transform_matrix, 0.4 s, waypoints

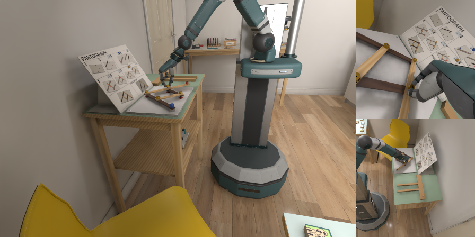R 296 -505 861, 0 0 -100, 40 -92 0, 4, tips 15 33 124, 16 60 125, 7 45 62. Base. Camera 1284 -164 1174, -85 -25 -46, -25 97 -7
matrix: 0.916 0.400 -0.002 0.296 0.400 -0.916 0.000 -0.505 -0.002 0.000 -1.000 0.861; gripper: 0.004; thumb: 0.015 0.033 0.124; index: 0.016 0.060 0.125; middle: 0.007 0.045 0.062
base: 0.000 0.000 0.000

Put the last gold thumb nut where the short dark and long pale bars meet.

matrix: 0.917 0.399 -0.003 0.296 0.399 -0.917 -0.001 -0.505 -0.003 -0.001 -1.000 0.855; gripper: 0.000; thumb: 0.016 0.045 0.121; index: 0.017 0.048 0.122
